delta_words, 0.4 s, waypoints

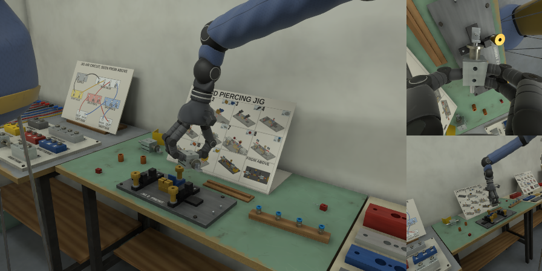R -40 404 921, -21 98 -8, -84 -22 -49, 36, tips 0 -31 159, 15 28 159, -15 28 159. Base. Camera 521, 1 34 94, 100 -2 0

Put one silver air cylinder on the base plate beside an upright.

R left 90 down 6 away 61 ccw 16 tipright 1 close 15t500521488i500485495m500486495 B500500500
